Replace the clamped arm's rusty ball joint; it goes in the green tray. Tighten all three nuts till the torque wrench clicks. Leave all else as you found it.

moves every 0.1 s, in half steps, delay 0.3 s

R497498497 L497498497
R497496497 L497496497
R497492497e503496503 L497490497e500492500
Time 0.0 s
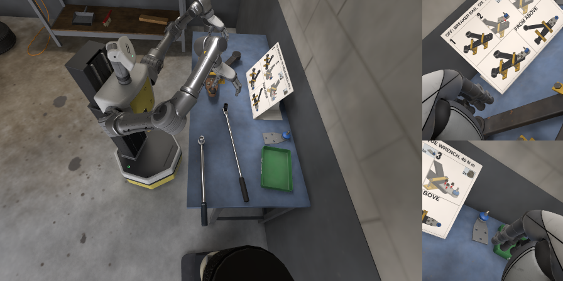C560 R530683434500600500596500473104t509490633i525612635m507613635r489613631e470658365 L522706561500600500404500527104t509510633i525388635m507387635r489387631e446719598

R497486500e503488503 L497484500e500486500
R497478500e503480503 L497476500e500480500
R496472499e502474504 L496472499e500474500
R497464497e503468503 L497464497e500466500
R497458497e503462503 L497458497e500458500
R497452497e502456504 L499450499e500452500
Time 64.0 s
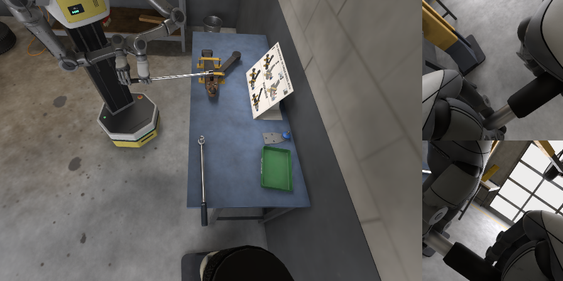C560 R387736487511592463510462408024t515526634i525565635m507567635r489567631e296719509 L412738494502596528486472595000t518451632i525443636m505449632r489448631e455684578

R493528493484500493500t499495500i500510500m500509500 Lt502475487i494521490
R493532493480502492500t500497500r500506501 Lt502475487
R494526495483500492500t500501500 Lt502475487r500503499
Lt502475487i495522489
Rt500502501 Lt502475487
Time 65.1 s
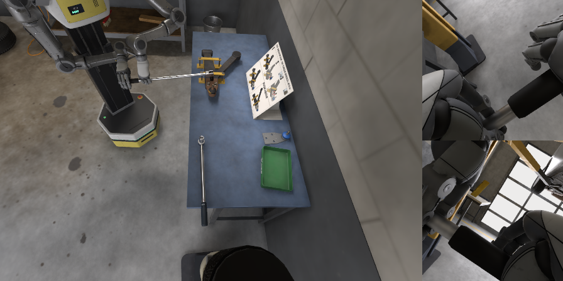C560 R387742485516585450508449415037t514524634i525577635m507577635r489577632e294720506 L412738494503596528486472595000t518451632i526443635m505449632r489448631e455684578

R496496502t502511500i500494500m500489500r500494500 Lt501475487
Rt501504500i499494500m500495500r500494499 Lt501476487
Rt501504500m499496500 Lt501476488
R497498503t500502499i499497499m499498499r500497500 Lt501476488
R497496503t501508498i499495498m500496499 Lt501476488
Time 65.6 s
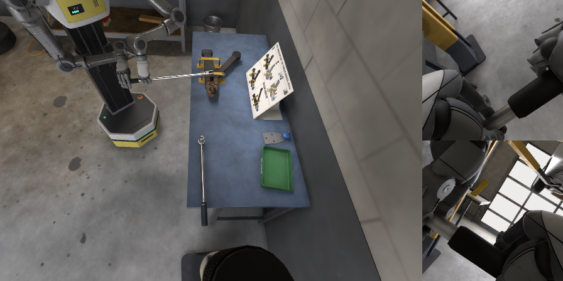C560 R387741485516585450508449414010t516538634i525564636m507563636r489565632e294720506 L412738494503596528486472595000t518451632i526443635m505449632r489448631e455684578

Rt500501500i500499500m500499500 Lt501476488
R496496502500502500500t500502500i500499500m500499500 Lt501476488
R496496502500500500500t500506498i500497499m500499499r500494500 Lt501476488
Rt500506498 L496496502496500499500t501476488i495522489
Rt500505498i500497499r500494500 L496504504487500496500t501476488
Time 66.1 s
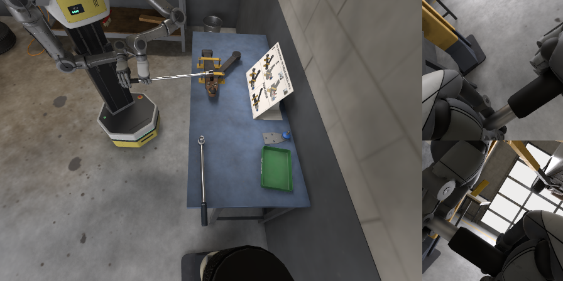C560 R387741486516585450507449414004t517541634i524560635m506560635r489562632e294720507 L412738494503596528486472595000t518451632i525443635m505450632r489448631e455684578

Rt500503499m500499500 L497508506477502495500t501476488
Rt500505499 L497506506469502495500t501476488
Rt500508498i500498500m500499500 L497502506466502495500t501476488i496523489r500503499
Rt500508498 L497500503466502495500t501476488
Rt500507498i500499500 L497498503472502495500t500477488
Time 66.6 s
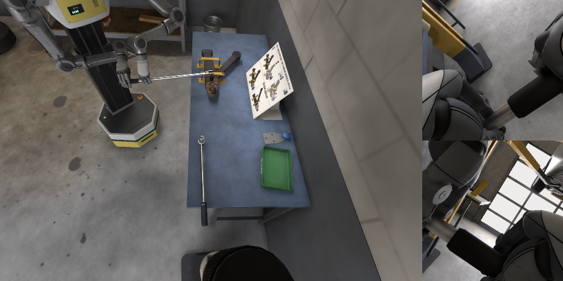C560 R386741486516585450508449415002t517540634i524558634m506559634r489555632e294720506 L412739493505599514486486598000t518451632i524443635m505450632r489449630e453687586

Rt500505499 Lt500477489r500504498
Rt500503499i500499500m500501501 Lt500477489
Rt500502500i499500500 Lt500478489i495524488
Lt500478489
R498504496t500502500i500501500m500501500 Lt500478489
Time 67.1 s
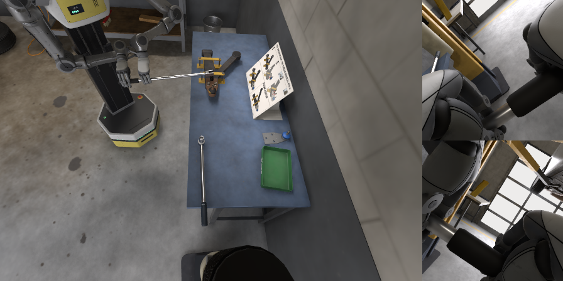C560 R386741486516585450508449415002t517540634i525559635m506558634r489555632e294720506 L412739493507600496487505599000t519451632i525443636m505450632r489449631e449689596

R502522486t500502499 Lt500478489
R504526476500500500500 Lt500478489
R502510469497500500500t500501500i500501501m500502501r500507500 Lt500478489
R499494475i500501500e504500476 Lt499478490
R500490486t500502500m500501500 Lt499478490
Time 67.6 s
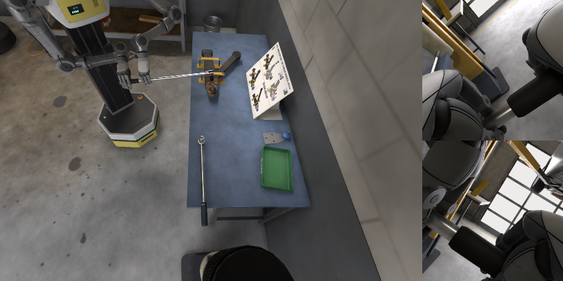C560 R387744483516585450508449415004t517540634i525560635m507560635r489555632e294720505 L413740493507600496487505599000t519451632i525443636m505450632r489449630e449690597

R498494493 Lt499479490
Rt501508499 Lt499479490
Rt502509498 Lt499479489
R499498483501498499500t502510498 L497498494500498500500t499488495i497514494m500502499r500502499
R506496459501492499500t502511498 L501498476500492500500t500499500i500501500m500501500r500501500
R507496449503490500500t502510498 L502498466500490500500t500501500i500499500m500499500r500499500
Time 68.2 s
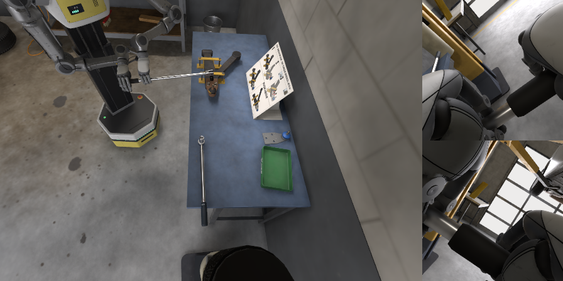C560 R388744480516584448508447416010t516534635i525561635m506561635r489562632e294720502 L413739493507600496487505599000t519451632i525443636m505450632r489449630e449689596

R504496460t502512498 L501500473
Rt503516497 L500500486t500499499i500499500m500498500r500498500
Rt503518497 Li500498500m500498500r500498500
Rt504520496 Lt500498499i500498500m500497500r500498500
Rt504522496 L501508487t501497499m500498500r500498500
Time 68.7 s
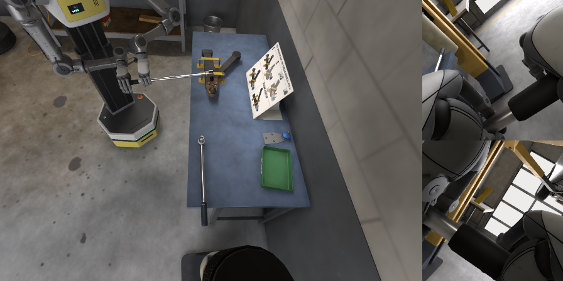C560 R389743476519583448512445417013t515531635i525561635m506561635r489562632e293720497 L413739489507600496482505598000t518456633i525442636m505449632r489448630e447692592

Rt504523495 L504520476506500500500t501496498i500499500
Rt504524495 L506528467508498500500t501494498
R501500473507500501500t504524494 L509532462510498501500e505500463
Rt504524494 L509526464t502490497
L506514473504500501500t502487496
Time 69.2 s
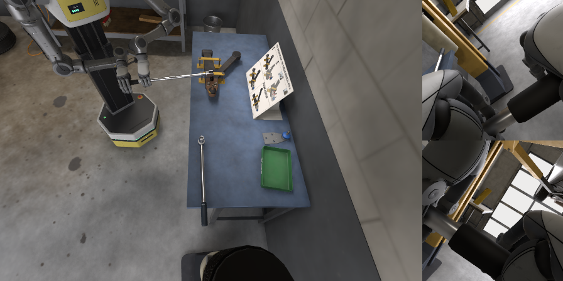C560 R389743476519583447511445418010t516534635i525561635m506561635r489562632e293720497 L413741487507600497483504598000t517460633i525440636m505446632r489445630e447693588

L504506481t503484496
Lt503483496
Lt503482496
R503500470 L504504479t503482495
R505500463507498501500 L506504470507496501500t504481495
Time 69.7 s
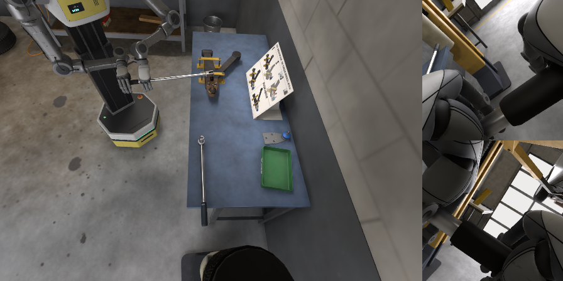C560 R389743476519583447512444418004t517541634i525561635m506561635r489562632e293720497 L414745484507600499482503598002t517461633i525440636m505446632r489445630e447693586

R507500452507494501500 L509502462507492501500t504480494
R511498439508492500500 L511502450507490501500t504479494
R515500426510492501500t503518495 L514504442507490501500t504477493
R519502416510490501500 L518504432510488501500t505476493
R523502406510488501500e498494438 L522504424510486501500t505475492
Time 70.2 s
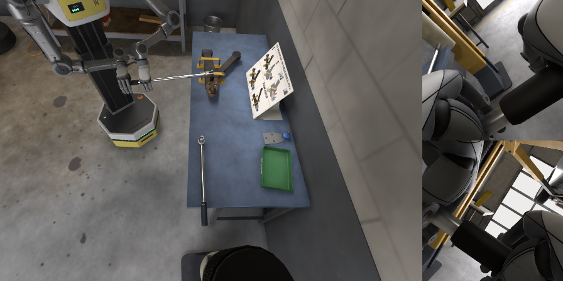C560 R389743474521582447514444419004t517540634i525561635m506561635r489562632e292720494 L414745483507600498480504598001t517460633i525440636m505446632r489445630e446694584

R527500402511486502500e499492431 L525502421510484501500t505475492
R532498399511484502500e499488428 L529502417510482501500
R537498397509482503500e501484426 L533502416510480501500
R542496394509480503500e505480422 L537500411509478503500
R548496391509480503500t503516495e509478420 L541500410509476503500t504478492
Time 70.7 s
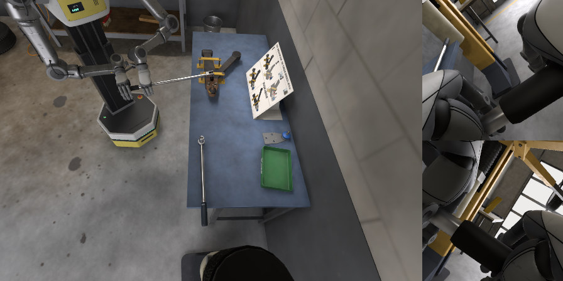C560 R394744460526582449522444420004t517540634i525561635m506561635r489562632e291718480 L418745471507600498470504595000t517458633i525440636m505446632r489445630e443696573

R552496392510478501500t503515496e513474419 L545500411509476503500
R555496398507478501500t502513496e517470420 L547502415510476501500t504479492
R558494403507478501500t502511497e523468423 L550500418507476501500
R561494406507480501500t502509497e528466427 L551500422507478501500
R562494410507478501500t501507498e533464430 L554498425507478501500t503483494
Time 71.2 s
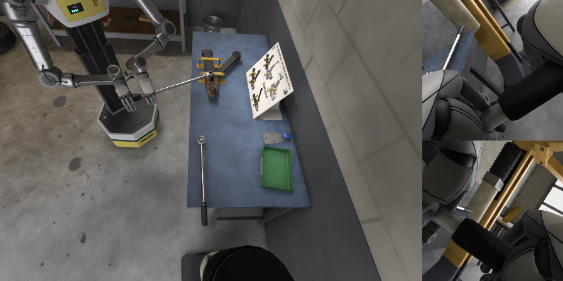C560 R404744438534583455536445425000t518546633i525561635m506561635r489562632e292713461 L426745454506600500454503589000t518453632i525440636m505446632r489445630e439696557

R565492416504478501500t501505498e536462435 L556498429507476501500t503485494
R564490423504478501500t501504499e539462441 L553494435504476501500t503486495
R562486432504478501500t500502499e539460444 L551486443503476500500t503487495
R555482442504478501500t500501500e538460448 L545478452501478499500t502489496
R551480449504478501500t500499500e537462455 L541470459500478497500t502490496
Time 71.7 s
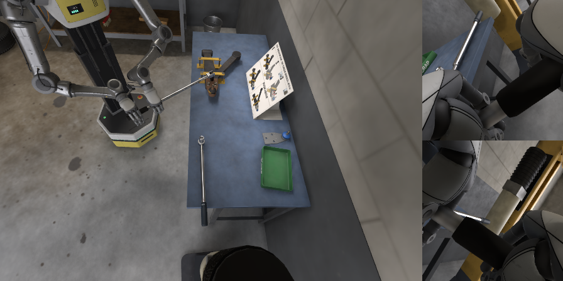C560 R420745416541584463550446432000t518547633i525561635m506561635r489562632e301704445 L438746437506600502438502578000t519449631i526438636m505445632r489445630e436692541

R545480458503480503500t500498501e537464461 L533468465500480497500t502492496
R540482463501482501500t499497501e536468468 L529468472498482496500t501493497
R532484475501486501500t499497501e530474476 L522476480499486499500t501495497
Re518486487 L511486494t500502500m500501500
R501490499 L500488503t499503501i499505499
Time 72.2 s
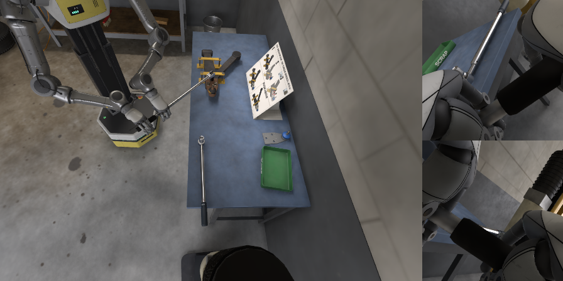C560 R434742403545585473562448441003t517543634i525562636m506561635r489562632e310696435 L448741425508600502425504566000t519446630i526436637m505445633r489445631e433687530

Ri500497499 L496492507500500497500t499504501i499505498
Ri500497500 Lt499503501i499505498r500503499
Lt499504501i499505498
Rt501506498 Li499504499r500503499
L503496508501500501500t499506501i499501499m500496500r500500499
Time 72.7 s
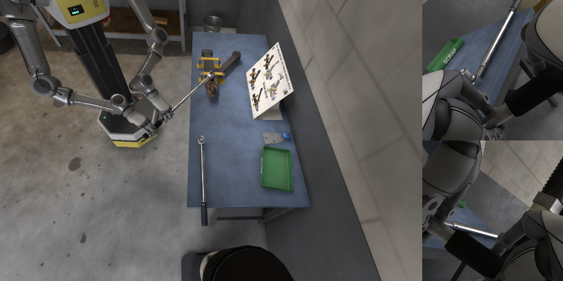C560 R437741400546585475565449444008t516537635i525561635m506561635r489562632e311694434 L450739423508600502422505563000t519450631i526438636m505446632r489443631e433686528

Rt501508498 L509496517506500508500t498511502i499496499m500491501r500493499
Ri500499499 L521494531510498515500t497515502i499491499m501488502r500486499
Rt502509498 L532494544513498518500t498513502i499490499m501487503r500487500
Rt502510497 L547494561513498515500i500493500m501491502r500488500e539486531
Rt502511497i499498499r500499499 L557494576509500511500i501497501r500495501
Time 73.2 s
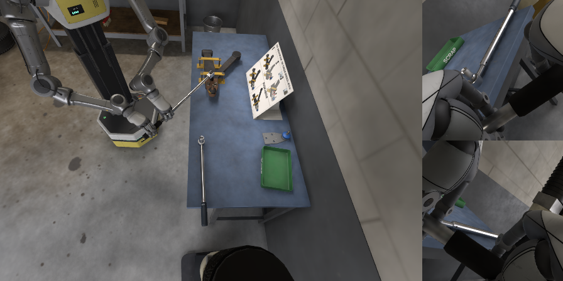C560 R437741400546585475565449444009t516536635i525561636m506561635r489562632e311694434 L452739425505600505422500563004t517459633i525437635m505441633r489440630e434686529

Rt502511497i499497499 L565490586t500502500i501500501m500498500r500499501
Rt502511497 L565490589499500499500m500499500
Rt502512497 L563488587496500493500
Rr499498500 L565486586493500490500e538500588
Rt502512496 L566484584491500486500e534496592
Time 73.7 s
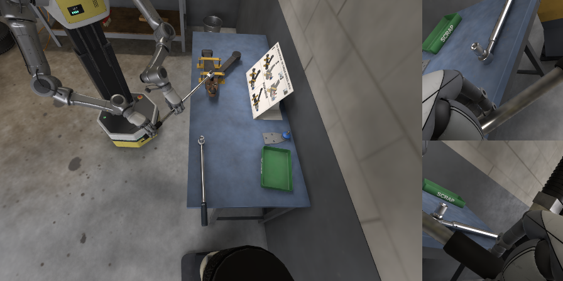C560 R437741400546585475565449444008t516537635i525562635m506561635r489563631e311694434 L465738442495599512422488562024t515469634i525428635m506429635r489427631e445685544

Rt502513496 L566482584488502483500e527498597
Ri499496499r500498499 L563482584485502481500e520498598
L563482584485502481500
Rt503513496 L563482584487500482500
L562480583487500485500
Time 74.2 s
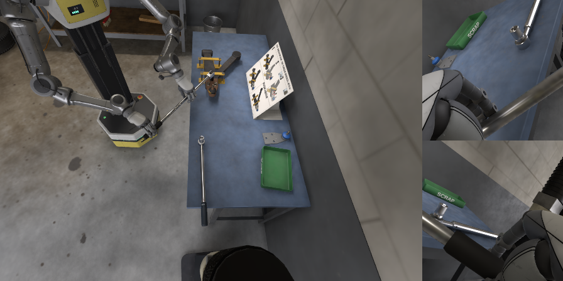C560 R437741400546585475565449444007t516538635i525562636m506561635r488562632e311694434 L483734463507600504422503563024t515470634i525429635m506429635r489428631e453686569

Rt503514496r501498499 L559480577490500488500
Ri500495499 L550480569e513474565
Ri500495498r501497499 L540482557497500497500
Rt503515495 L530482544
L521488531500500500500
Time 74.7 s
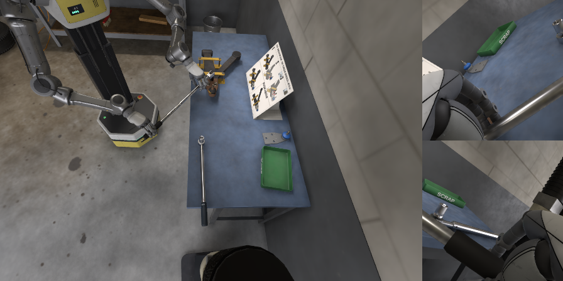C560 R437741400546585475565449444007t516538635i525562636m506561635r489562632e311694434 L499729483520598493424520562024t515470634i525429635m506429635r489428631e456682592

Ri499495498 L509492517
hold
Rr500497498
Rt503515495i499495499r499497498
Lt500498500i500502500m500503500r500503500
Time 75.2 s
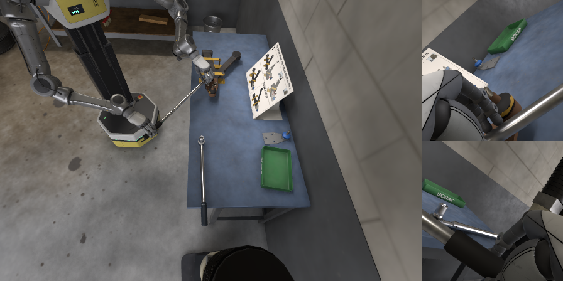C560 R437741400546585475565449444006t517539634i525562635m506561635r489562632e311694434 L506727491520598492424521562024t515470634i525429635m506429635r489428631e457679598

Ri499494499 Lt501496500i500504500m500505500r500505500
Lm500505500r500505500
R497494503 Lt501497500i500504500m500505500r500501500
Rt503516495 L497498500500502500500t500502500i500504500m500505500
Ri499493498 Li500504500m500505500
Rr501496499 L499498501500500500500i500504500m500505500
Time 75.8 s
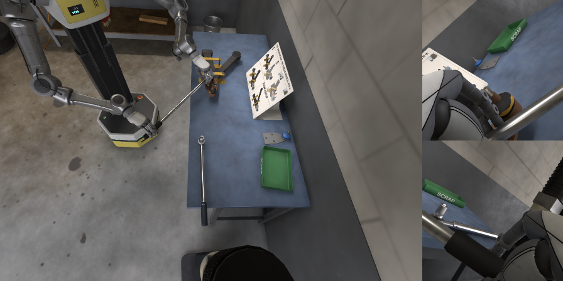C560 R437741400546585475565449444006t517539634i525562636m506561635r488562631e311694434 L505727491520598492424520562017t516467634i525433635m506434635r489431632e457679598

Li500504500m500500499
L497496503i500505500m500499499
Rt503517495 Li500505500
Ri499493497 Lt501489498i499506498m500505499r500502499
Rr500497499 Lt502476492i497512494m500509497r500504499
Lt504466486i496518491m499512496r500505498
